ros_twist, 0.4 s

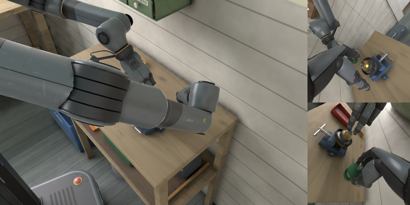R 619 -203 106, 24 3 -97, 3 100 4, 41, tips 17 17 124, 26 77 125, 6 72 124, -14 43 56. L 507 -79 149, 28 6 -96, -19 98 1, 88, tips 17 6 124, 28 -99 125, 6 -99 125, -13 -40 67. Base. Camera 283 -704 788, 26 63 -73, 91 -42 -4

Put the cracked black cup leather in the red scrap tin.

right_twist: {linear: {x: 0.022, y: -0.024, z: -0.091}, angular: {x: 0.05, y: -0.14, z: -0.37}}
right_gripper: {position: 0.025}
right_thumb: {thumb_x: 0.000, thumb_y: 0.000, thumb_z: 0.000}
right_index: {index_x: 0.000, index_y: 0.000, index_z: 0.000}
right_middle: {middle_x: 0.000, middle_y: 0.000, middle_z: 0.000}
right_ring: {ring_x: 0.000, ring_y: 0.000, ring_z: 0.000}
left_twist: {linear: {x: 0.013, y: -0.046, z: -0.004}, angular: {x: 0.01, y: 0.01, z: 0.00}}
left_gripper: {position: 0.088}
left_thumb: {thumb_x: 0.000, thumb_y: 0.000, thumb_z: 0.000}
left_index: {index_x: 0.000, index_y: 0.000, index_z: 0.000}
left_middle: {middle_x: 0.000, middle_y: 0.000, middle_z: 0.000}
left_ring: {ring_x: 0.000, ring_y: 0.000, ring_z: 0.000}
cmd_vel: {linear: {x: 0.000, y: 0.000}, angular: {z: 0.000}}
